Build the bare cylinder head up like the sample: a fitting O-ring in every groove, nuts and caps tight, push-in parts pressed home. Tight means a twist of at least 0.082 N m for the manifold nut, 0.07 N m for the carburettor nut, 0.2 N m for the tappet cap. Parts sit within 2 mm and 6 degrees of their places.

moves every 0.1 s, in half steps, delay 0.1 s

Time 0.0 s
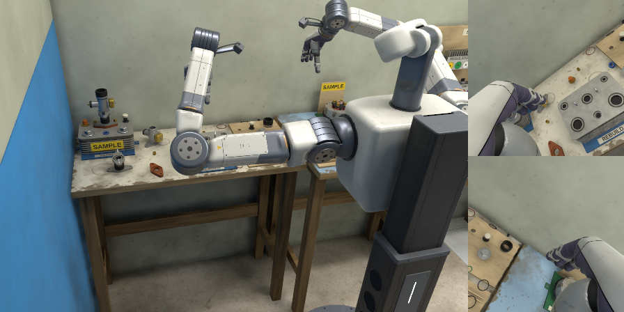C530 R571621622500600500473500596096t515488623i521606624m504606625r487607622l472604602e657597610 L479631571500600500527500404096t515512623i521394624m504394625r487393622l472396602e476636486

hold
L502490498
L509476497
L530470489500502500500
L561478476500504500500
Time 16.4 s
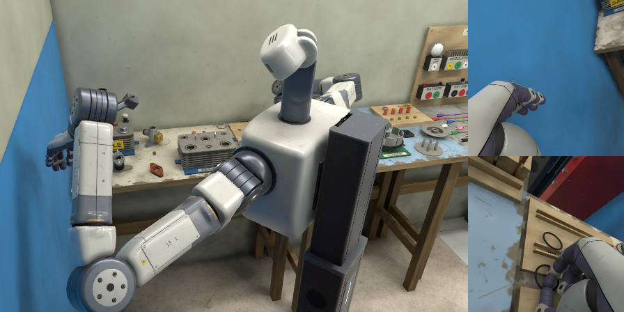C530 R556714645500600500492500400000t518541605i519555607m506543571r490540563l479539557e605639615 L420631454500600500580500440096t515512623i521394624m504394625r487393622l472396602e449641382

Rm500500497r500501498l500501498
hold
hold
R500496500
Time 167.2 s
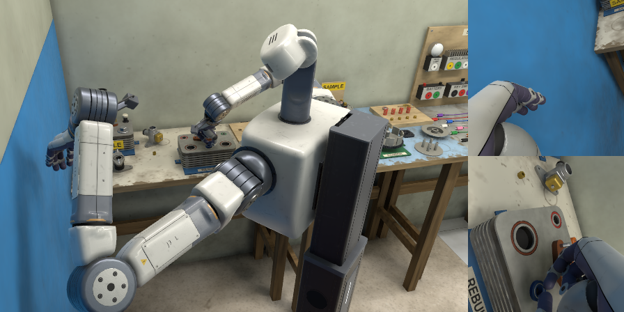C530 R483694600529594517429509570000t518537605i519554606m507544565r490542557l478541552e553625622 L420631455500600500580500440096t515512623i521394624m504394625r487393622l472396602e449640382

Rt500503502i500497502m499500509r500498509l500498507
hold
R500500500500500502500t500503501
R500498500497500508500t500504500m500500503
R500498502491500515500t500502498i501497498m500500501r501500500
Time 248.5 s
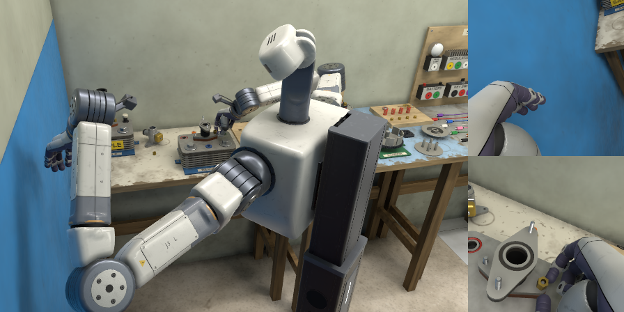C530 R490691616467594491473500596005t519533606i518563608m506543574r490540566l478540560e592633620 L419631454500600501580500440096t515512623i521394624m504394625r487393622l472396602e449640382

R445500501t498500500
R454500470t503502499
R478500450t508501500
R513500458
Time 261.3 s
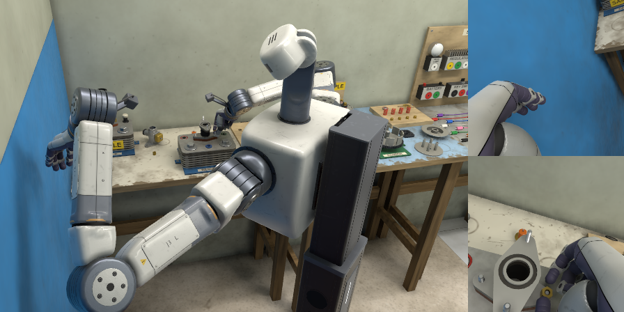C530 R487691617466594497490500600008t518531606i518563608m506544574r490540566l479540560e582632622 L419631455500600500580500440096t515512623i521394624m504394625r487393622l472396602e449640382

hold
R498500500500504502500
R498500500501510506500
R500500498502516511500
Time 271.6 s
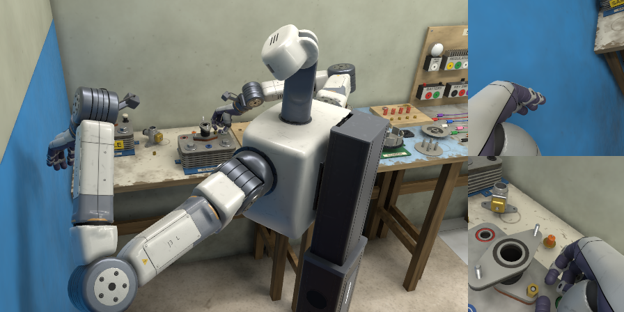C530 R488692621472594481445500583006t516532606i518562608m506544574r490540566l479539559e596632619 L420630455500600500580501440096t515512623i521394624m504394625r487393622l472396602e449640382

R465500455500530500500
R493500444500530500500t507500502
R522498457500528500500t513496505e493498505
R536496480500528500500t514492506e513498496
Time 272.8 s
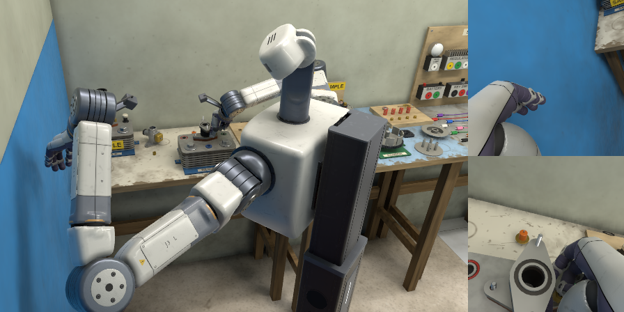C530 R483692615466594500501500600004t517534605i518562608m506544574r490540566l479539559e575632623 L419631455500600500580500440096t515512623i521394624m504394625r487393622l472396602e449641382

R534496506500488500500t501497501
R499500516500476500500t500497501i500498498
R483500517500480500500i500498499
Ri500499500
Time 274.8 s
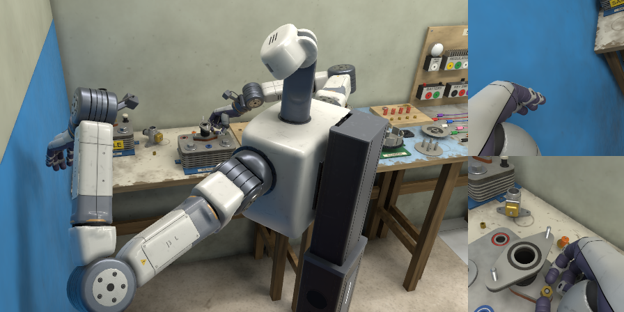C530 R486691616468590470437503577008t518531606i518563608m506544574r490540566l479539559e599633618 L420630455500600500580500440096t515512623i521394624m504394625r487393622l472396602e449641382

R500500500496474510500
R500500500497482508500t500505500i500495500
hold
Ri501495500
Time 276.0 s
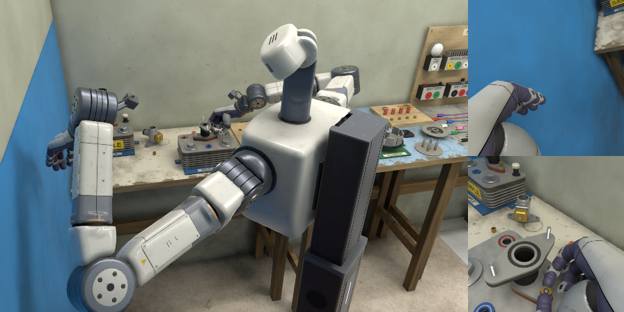C530 R486691616462587467435500576001t518534606i519557607m507544571r490540562l479539556e602633616 L420631455500600500580500440096t515512623i521394624m504394625r487393622l472396602e449641382

R500500500500524500500m500500497r500500497l500500498 Le503498496
Rm500500497r500500497l500500498
hold
R500502500500502500500m500500497r500501498l500501498
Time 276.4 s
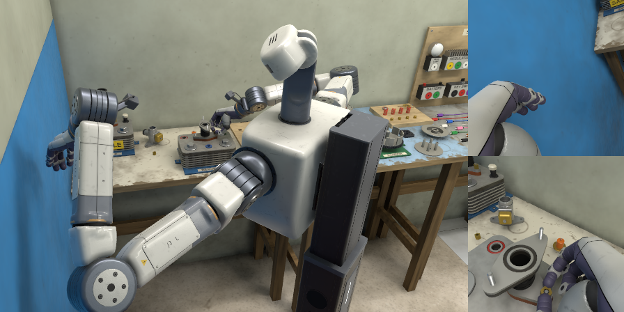C530 R486691616458587473446500584001t517534606i519557608m507544567r490540559l479540554e601634617 L420631454500600500580500440096t515512623i521394624m504394625r487393622l472396602e449640382

hold
hold
Rm500501498r499501499l500501499
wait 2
Rt502510495i502490494
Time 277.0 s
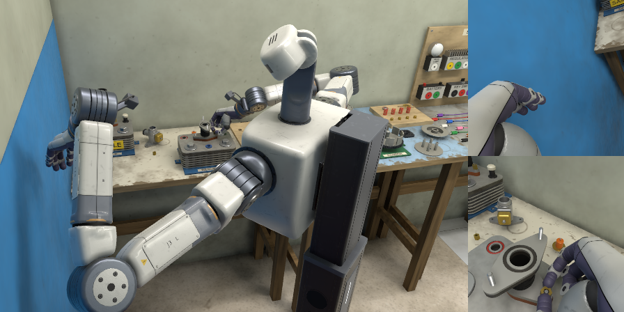C530 R486691616458587474447500585001t517534606i519557608m507545563r490541557l478541552e601634617 L420630454500600500580500440096t515512623i521394624m504394625r487393622l472396602e449640382

Rt499500500i500499500m500499501r501500500l500499500
Rt499498500i499502500
Rt499495500i499505500
Ri499505500
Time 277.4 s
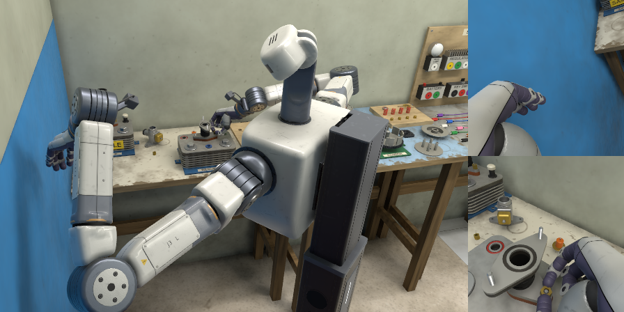C530 R486691616458587474447500585003t517533606i519558608m507544564r491541557l478541552e601634617 L420631454500600500580500440096t515512623i521394624m504394625r487393622l472396602e449640382

Rm500500501r500499501l501500501
Rt501500500i499502500m500500505r499499502l500500503
Rt501501500m500500506r499499506l500499503
Rm500500506l500499506
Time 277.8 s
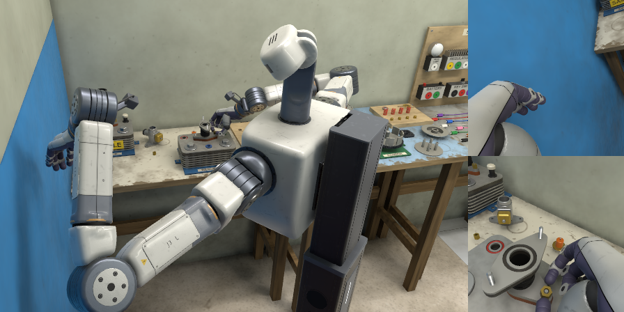C530 R486691616458587474447500585008t517530606i518563608m507544567r490540559l478540553e601634617 L420630455500600500580500440096t515512623i521394624m504394625r487393622l472396602e449640382

Rt500501500m500500505l501499504
Rm500500504r500500502l501500504
Rr500500502
R500498500r500500502
Rr500500502
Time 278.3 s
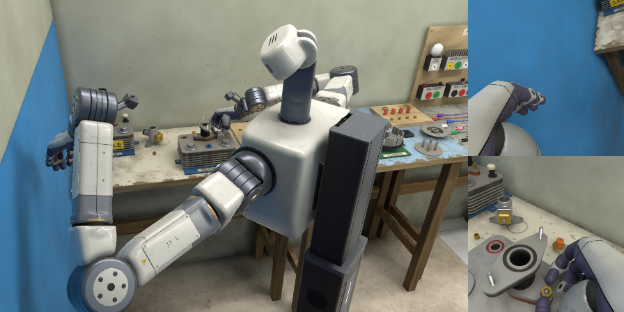C530 R486691616458587474447500585007t518531606i518563608m507544574r490540564l479539559e601634617 L420630455500600500580500440096t515512623i521394624m504394625r487393622l472396602e449640382

hold
hold
R500500500501504496500
R500500500501512494500e485494507
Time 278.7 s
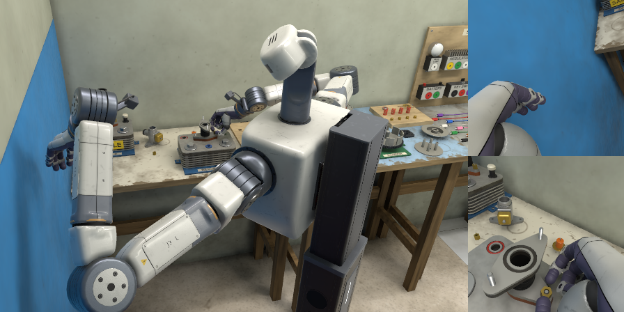C530 R486691617458587474447500585007t518531606i518563608m507544574r490540566l479539559e601634617 L420631455500600500580500440096t515512623i521394624m504394625r487393622l472396602e449640382

R498500500501520492500
R498500500502526490500
R500500498502532488500
R500500498502536488500
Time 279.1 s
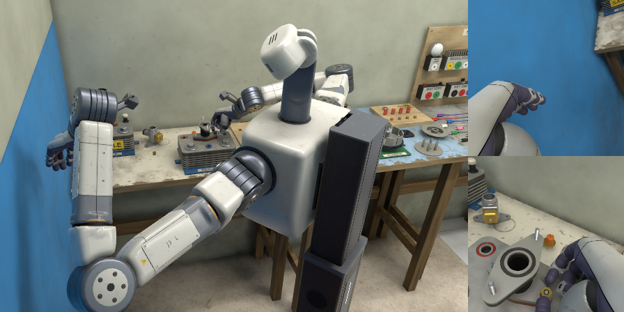C530 R486691617460590481460502592007t518531606i518563608m507544574r490540566l479539559e597633618 L420631454500600500580500440096t515512623i521394624m504394625r487393622l472396602e449640382

R500500498504538489500
R500500498504540489500e440492518
R500500498504536490500
R500500500503532492500
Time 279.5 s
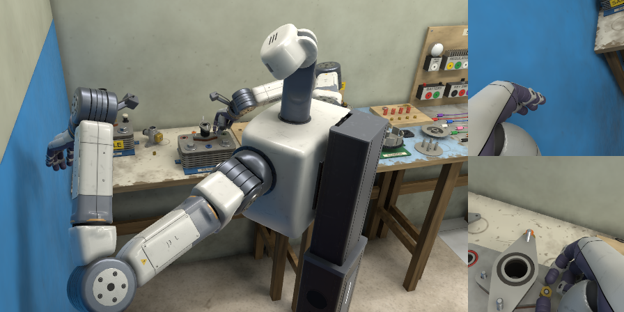C530 R487691617463593493487502599007t518531606i518563608m507544574r490540566l479539559e587632621 L420630455500600500580500440096t515512623i521394624m504394625r487393622l472396602e449640382

R500500500503524494500
R500500500503518496500i500499499
R510500500t500503499i500496498r500500499
R518502501t500507497i501493497m500500497r500500497l500500498
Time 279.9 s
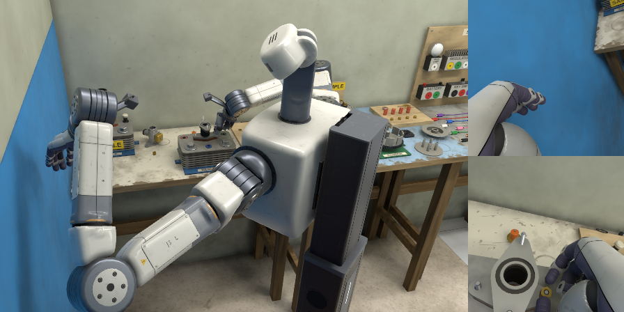C530 R487691617466594501502500600007t518531606i518563608m507544574r490540566l479539559e579632623 L420631455500600500580500440096t515512623i521394624m504394625r487393622l472396602e449641382

R520502512t501510496i502491496
R513502520m500500497r500500497l501500497
R480500521t500498501i499505502m500500502r500500502l500500501
R448502507t500495503i498507504r500500502e446494507
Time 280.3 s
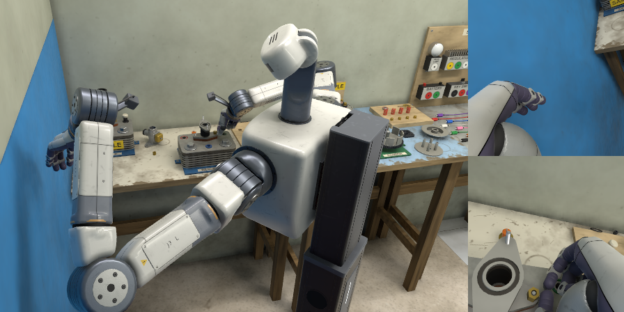C530 R490691620466594501503500600000t518539603i520554604m507544571r490540563l479540557e582632622 L420630454500600500580500440096t515512623i521394624m504394625r487393622l472396602e449641382

R451502479t501493504
R469504456t506493506m499500502r500500502l500500501
R500506455
R525504470500498500500t510487509m500500501
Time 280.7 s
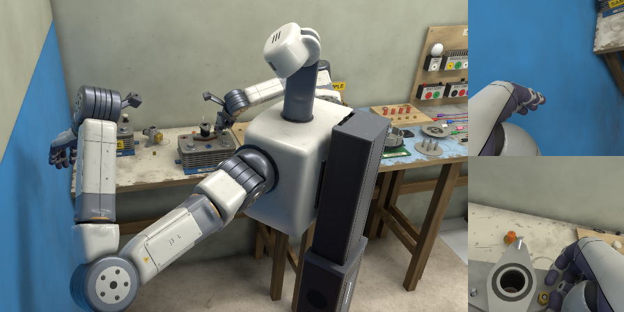C530 R487691617466594501504501600000t509541600i518561608m506544574r490540566l478539559e577632623 L421630456499600500580501440096t515512623i521394624m504394625r487393622l472396602e448641382

R527502507t513489507
R515502533500498498500t503499501
R478500535500488500500t499503498
R447500513500478500500
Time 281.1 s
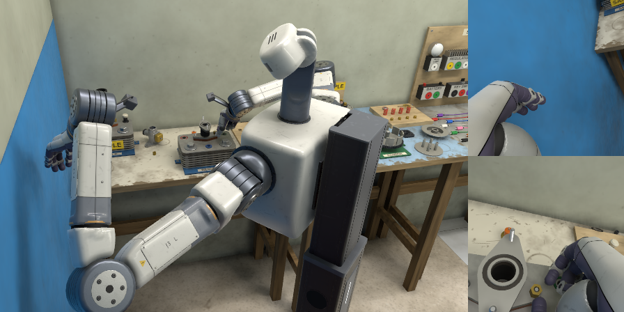C530 R490691619466594500501500600009t520529609i518562608m506544574r490540566l478539559e582632622 L420630454500600501580500440096t515512623i521394624m504394625r487393622l472396602e449641382

R452500484500472500500t499505497e477494504
R481502468500470500500t502506497e504496501
R529502475500468500500e556500491
R557498500500470500500t501501500e594504482
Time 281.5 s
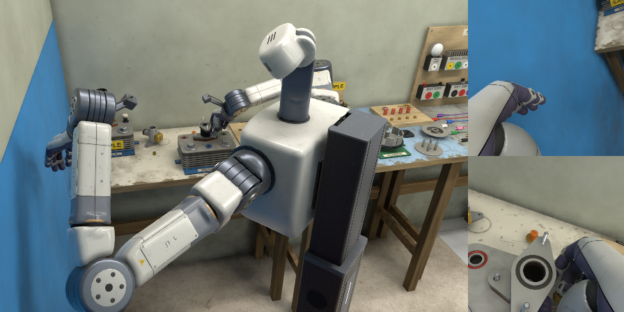C530 R483692615467594493481501598004t517533606i518561608m507544574r490540566l478539559e580632623 L419631455500600500580500440096t515512623i521394624m504394625r487393622l472396602e449641382

R542496529500470500500e582502482
R507502542500470500500t500499501e547500488
R462500522500470502500t500499500e496496501
R443502490500470500500e466496508
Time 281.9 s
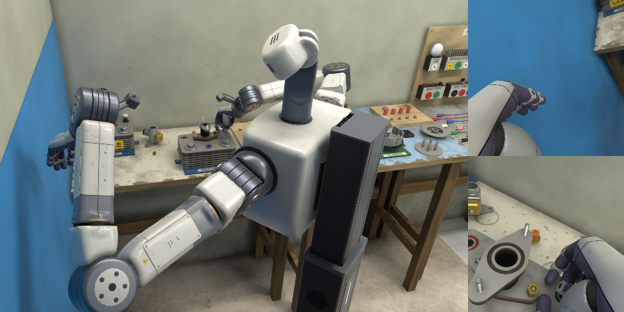C530 R489691620469594487461500592004t518533606i518562608m506544574r490540566l478539559e594632620 L420630454500600500580501440096t515512623i521394624m504394625r487393622l472396602e449640382

R464498461500468500500e481496503
R495498448500470502500
R522498467500480502500t510497504
R534496490500492500500t511491506i500502500
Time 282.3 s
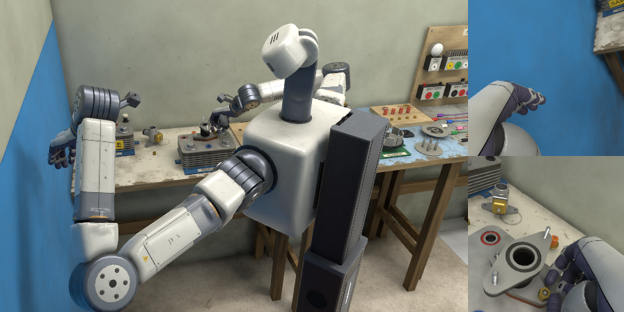C530 R487692617472594481444500583000t509537603i518561608m506544574r490540566l478539559e594631620 L420630456500600500580500440096t515512623i521394624m504394625r487393622l472396602e449640382

R515498509500512498500t507495502i500500499
R486502508498524500500t501498500
R477502504500522500500i500498498
Ri500499499
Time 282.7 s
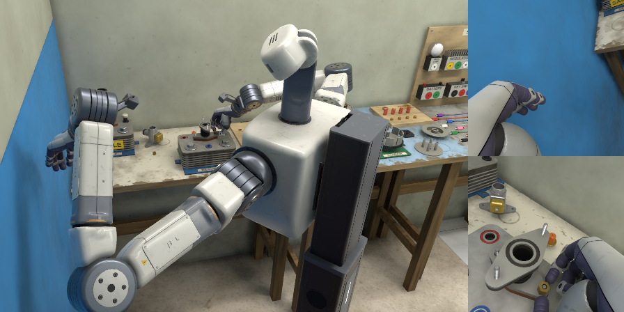C530 R487691617470594483450500587008t519531607i518563608m506544574r490540566l478539559e596632619 L420630454500600500580500440096t515512623i521394624m504394625r487393622l472396602e449640382

hold
R500498498500500500500t499500500
hold
hold
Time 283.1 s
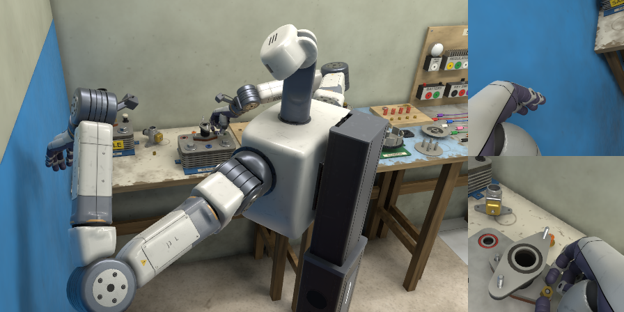C530 R487691616470594484452500588008t518531607i518563607m506544574r490540566l478539559e593632620 L420630454500600500580500440096t515512623i521394624m504394625r487393622l472396602e449640382

hold
R500500500500496500500
R500500500500490500500
R502500502500484500500
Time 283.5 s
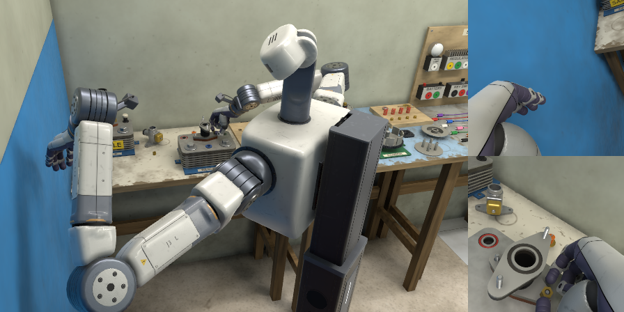C530 R486691617471594483450500586008t517531607i518563607m506544574r490540566l478539559e594632620 L420631454500600500580500440096t515512623i521394624m504394625r487393622l472396602e449640382

R502500502500480500500
R500500502500478500500
R498500500500478500500
R500500500500482500500
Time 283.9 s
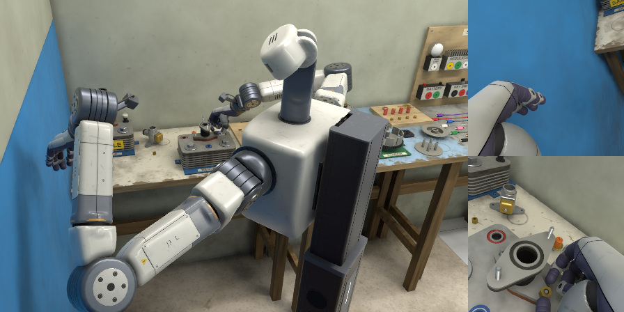C530 R487691617473594479439500579008t517531607i518563607m506544574r490540566l478539559e596632619 L420630455500600500580500440096t515512623i521394624m504394625r487393622l472396602e449640382

R500500500500488500500t500505500i500496501
hold
Ri500495500
Rt501498499i501495499
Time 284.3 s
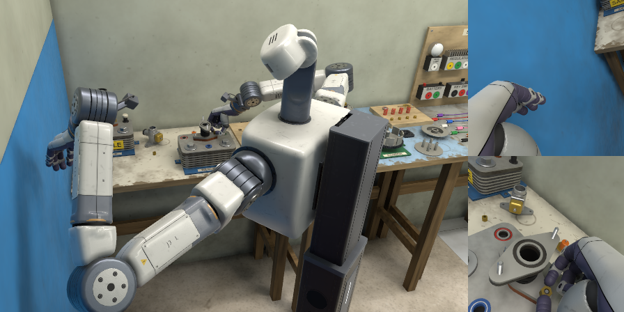C530 R487691617475594478434500575003t517533607i518560608m507544574r490540566l478539559e597632619 L420630455500600500580500440096t515512623i521394624m504394625r487393622l472396602e449640382

Ri501495500
Rt500499499i500499500
R500500500500504500500t500508496i501494496m500500498r500501498l501500499
R502500498500516500500t501516492i502488491m500500497r500500497l501500497
